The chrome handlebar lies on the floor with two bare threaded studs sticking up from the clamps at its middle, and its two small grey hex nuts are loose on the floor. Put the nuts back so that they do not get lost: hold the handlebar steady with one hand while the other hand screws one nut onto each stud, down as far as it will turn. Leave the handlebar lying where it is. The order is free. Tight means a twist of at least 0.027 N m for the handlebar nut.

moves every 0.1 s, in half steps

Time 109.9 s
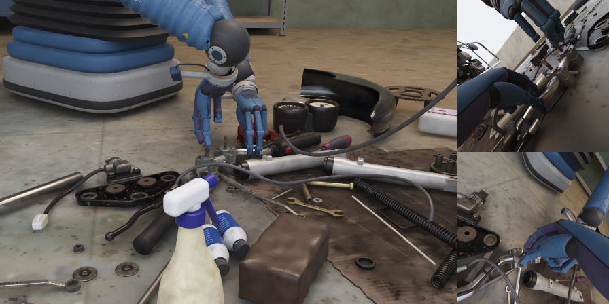C522 R492584485500600492476507597022t515521644i524558642m507559642r491532571e402468500 L518599509511590457477544587019t515476645i524442642m506442642r491465558e480501655

R500496500498518500500i500496500m500496500
R500496500498534500500i500496500m500496500
R500496500498552500500i500496500m500496500
R500496500498580502500i500501500m499500500
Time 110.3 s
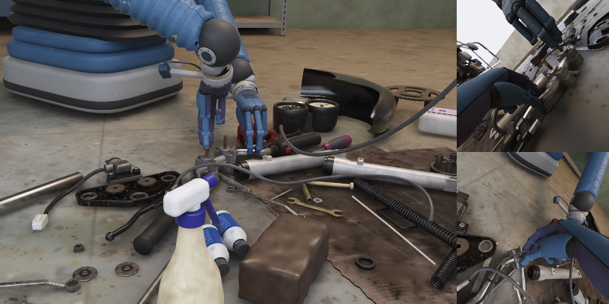C522 R492584485497600491507509599017t515521644i524553642m507554642r491532571e397469499 L518599509511590457477544587019t515476644i524442642m506442642r491465558e480501655

R502496502498604502500t500506500i499499499m499499499r500500499e427514496
R500496500496612501500t501513500i499497498m499497498r500500496 Lt502477499
R500496500496608501500t501518500i499493498m500493497
R500496500498594500500t501515500r500500496
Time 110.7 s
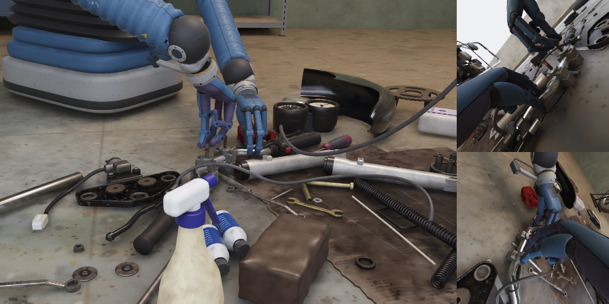C522 R491584485489599495575512565008t515528645i523549640m506553641r491532567e380471497 L518599509511590457477544587019t515476644i524442642m506442642r491465558e480501655

R500496500498582498500t501514499i499495499m500492497r500501496
R500498500498574498500m500491497
R500498502498572500500t501513499i499496499m499489496r500501497
R498498500496570501500t501514499m499488496r500501497
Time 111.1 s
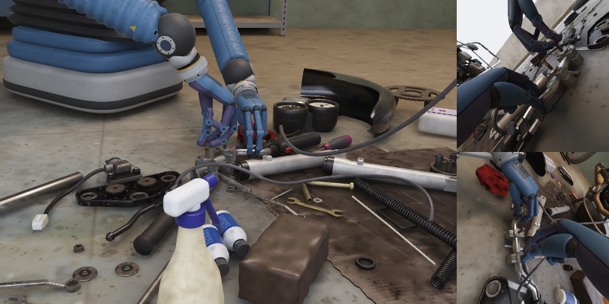C522 R492584485487599501598513515006t515530644i522547640m506554642r491533563e370471497 L518599509511590457477544587019t515476645i524442642m506442642r491465558e480501655

R496498501496568501500
R498498500496568501500r500501497e478540538 L500496502
R498500500497574503500t501511500i500498500m500489495r500501497
R496500501497580503500t500509500i500499500m500490495
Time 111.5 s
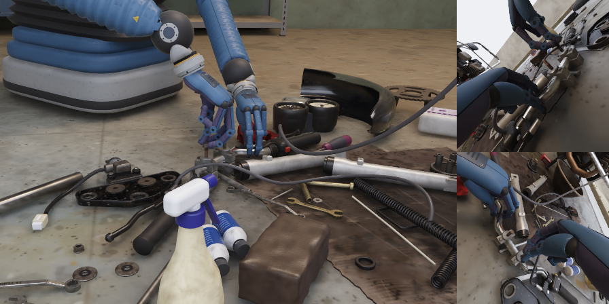C522 R492584485488599506592513464004t515531644i522545640m506555643r491534559e365478503 L518599509511590457478544587019t515476645i524442642m506442642r491465558e480501654

R496500499497584503500t500507500i500500501r499502498
R496500499497594503500i500501500
R496500499495608505500e531570585 Lt501476498i497514494
R494500501495616505500t500506500
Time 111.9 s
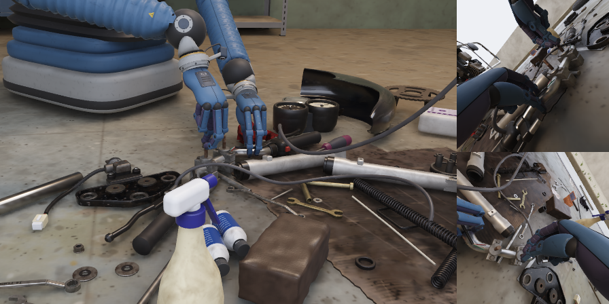C522 R492584484494599512544514411005t515531645i523547640m506555643r490536558e366492519 L518599509511590457478544587019t515476644i524442642m506442642r491465558e480501655

R494500501495620505500t500508499i500499499m500490496
R493500504495620505500t500509500i500498500e585546586
R493500504495620507500e599532574
R495500505497620507500t499508500e608522570
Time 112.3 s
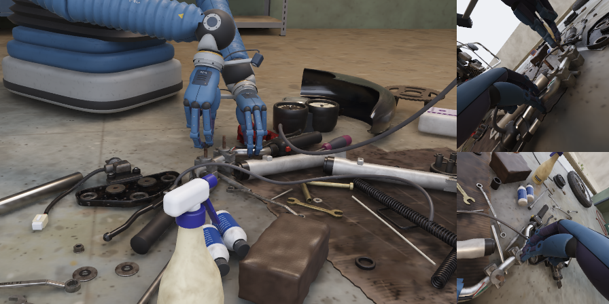C522 R492584484503599512459512409004t516532645i523546641m506555643r490536557e382502536 L518599509511590457478544587019t515476644i523442642m506442642r491465558e480501654

R495500505497620507500t499507499
R495500507497620507500t499509499i499498499 L500496500
R496500509497620507500e613490548
R496498511497620507500e608480535
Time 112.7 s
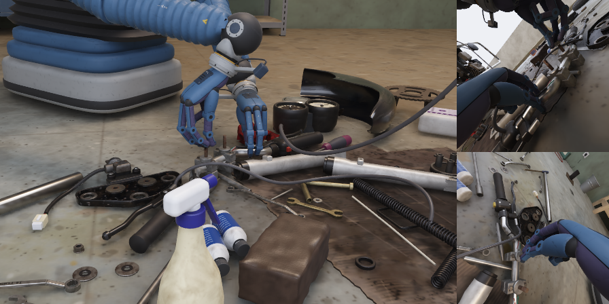C522 R492584483509599505404510474004t516531645i523545640m506554643r490536557e404503548 L518599509511590457478544587019t514476644i523442642m506442642r491465558e481501655

R498498511497614507500e598474527 L498496498
R501500512499574504500t499509499i500499500
R500500510501530504500t499508499
Ri500500501m500492497 L496496499
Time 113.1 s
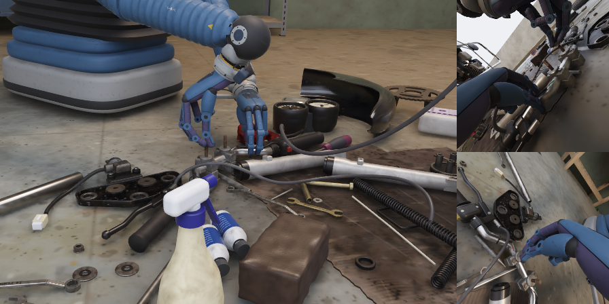C522 R491584484508600500402508519004t516531644i523545640m506554643r490536557e416500552 L518599510511590457478544587019t514476644i523442642m506442642r491465558e480501655

R502498508t499507500i500501501
Rt499505500i500502501m500493498
Rt499503500m500494498r501499501 L496496499
R502500508502496500500t499501500i500501500m500497499r500500501
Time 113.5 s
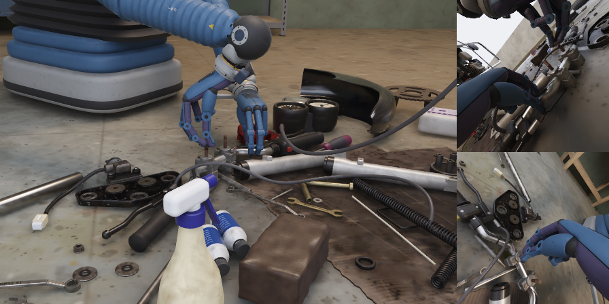C522 R491584484507600500402507519005t516530644i523546641m507554644r491536558e417500552 L518599510511590457478544587019t514476644i523442642m506442642r491465558e481501655

R501500506502492500500t500500499i500499500m500500499r500501500
R501500506502476500500t500499500i500501500r499501499
R501498506502452500500m500501499r500500499
R501498504502424498500t499498500i500502500m500501500
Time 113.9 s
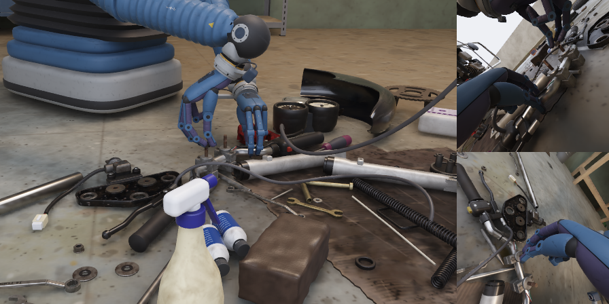C522 R492584484508600503400508494007t517529644i523547641m507555643r490536557e413501551 L518599510511590457478544587019t514476644i523442642m506442642r491465558e481501655

R500498502503398497500t499498500i500502500m500502500e422516472
R500498502504384499500t499495500i500506500m500505500r500499502
R500498502504378499500t499492500i501513501m500507499r500498506e398504449
R500498502503378497500t498491500i501514501m500504499r500498506
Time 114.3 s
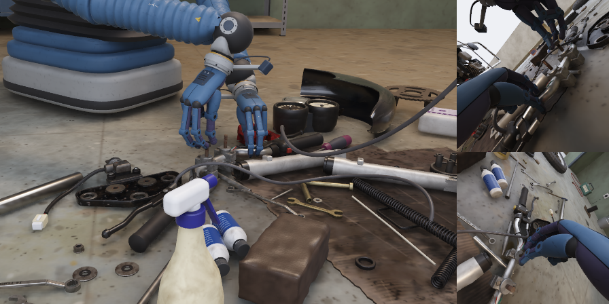C522 R492584484503599510438510422022t516523644i524557641m507561643r491535561e394503543 L518599510511590457477544587019t514476644i523442642m506442642r491465558e480501655

R500498502503378497500t499497500i500509501m500501499r500498507e395486435 Lt504477499
R501496504503378497500t500501500i500501501m500499500r501498506
R500496502503378497500t500503500r501498506e411462424
R500496502505378497500i500498500m500499500
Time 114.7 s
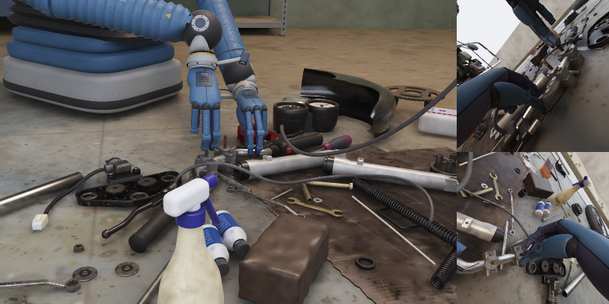C522 R492584485494599512521513403024t515522644i524561642m507561642r491532569e374499529 L518599510511590458478544587019t515476644i523442642m506442642r491465558e481501655

R500494502505378497500e440440413 Lt503475499m500512495
R498496502505384495500
R498496500503394495500
R498496500503404497500 Lt503474498
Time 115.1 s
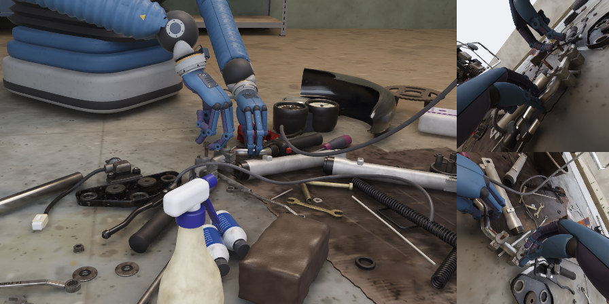C522 R492584485488599506585514449023t515522644i524560642m507561642r492532570e364486512 L518599510511590458478544587019t515476645i523442642m507442643r491465558e481501655

R498494500503416497500e513436431 Lt503472498i498515494m499513494
R500494498503426497500 Lm499514494
R500496500503432497500e534446449
R500496500503432497500 Lt503471497i497516493
